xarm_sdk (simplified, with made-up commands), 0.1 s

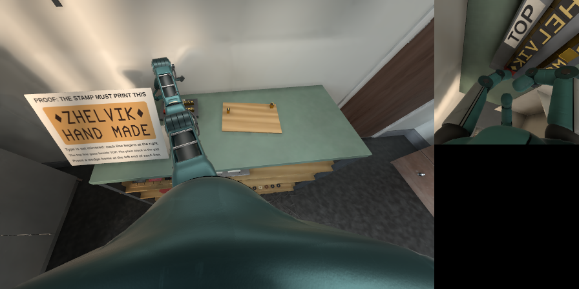R 712 206 52, 0 28 -96, -100 1 0, 11, tips 0 2 152, 17 10 112, -17 10 113. Base. Camera 96 -7 599, 50 -5 -86, -11 -99 0
arm.set_servo_cartesian([712.3, 206.1, 52.1, 180.0, 16.1, -90.4])
arm.set_gripper_position(62)
arm.move_thumb(0.0, 1.6, 151.8)
arm.move_index(17.1, 9.9, 112.4)
arm.move_middle(-17.1, 9.8, 112.8)
base.move(0.0, 0.0, 0.0)

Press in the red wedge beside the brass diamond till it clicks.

arm.set_servo_cartesian([711.3, 206.2, 41.0, 180.0, 16.1, -89.9])
arm.set_gripper_position(59)
arm.move_thumb(0.0, -0.5, 153.0)
arm.move_index(17.3, 9.8, 112.3)
arm.move_middle(-17.4, 10.3, 113.5)
